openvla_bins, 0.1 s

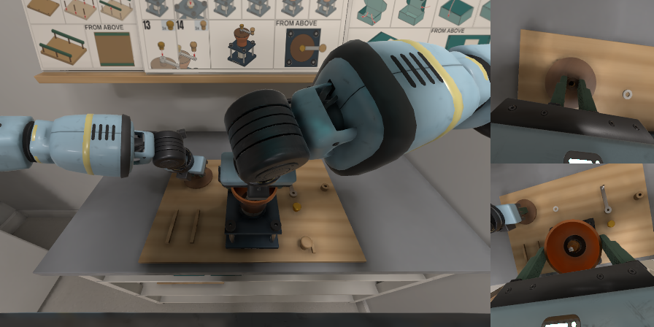R 19 42 372, 0 32 95, 100 0 0, 99. L -168 34 608, 6 31 95, 99 9 -9, 21. Base. Head 0 46. Camera 1352, 0 -70 -72

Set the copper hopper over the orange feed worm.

128 130 130 128 128 128 207 128 128 128 128 128 128 0 128 128 128 128 128
